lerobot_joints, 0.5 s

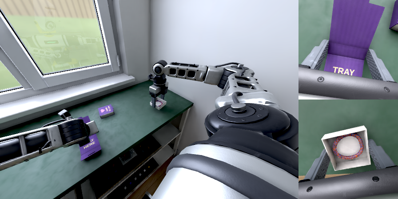R joints 59 84 -61 101 86 -89 16, 379 -454 53, 0 -1 -100, 1 -100 1, 72. L joints 91 3 -111 92 48 -67 94, 502 -72 20, 62 -12 -78, -19 -98 -1, 73. Torso joints 272. Base. Camera 99 -65 420, 54 -60 -59, -74 -67 0
{"right_j1.pos": 59.0, "right_j2.pos": 83.9, "right_j3.pos": -60.8, "right_j4.pos": 101.3, "right_j5.pos": 86.2, "right_j6.pos": -88.8, "right_j7.pos": 16.2, "right_grip.pos": 65, "left_j1.pos": 91.1, "left_j2.pos": 3.4, "left_j3.pos": -110.7, "left_j4.pos": 92.5, "left_j5.pos": 48.2, "left_j6.pos": -66.8, "left_j7.pos": 93.9, "left_grip.pos": 67, "t1.pos": 271.5, "forward.pos": 0.0, "left.pos": 0.0, "turn_left.pos": 0.0}

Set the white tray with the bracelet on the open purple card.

{"right_j1.pos": 67.9, "right_j2.pos": 69.3, "right_j3.pos": -67.1, "right_j4.pos": 111.1, "right_j5.pos": 83.4, "right_j6.pos": -94.7, "right_j7.pos": 44.3, "right_grip.pos": 64, "left_j1.pos": 92.7, "left_j2.pos": 3.0, "left_j3.pos": -107.9, "left_j4.pos": 87.8, "left_j5.pos": 64.0, "left_j6.pos": -66.4, "left_j7.pos": 83.2, "left_grip.pos": 80, "t1.pos": 271.5, "forward.pos": -0.1, "left.pos": 0.0, "turn_left.pos": 0.0}
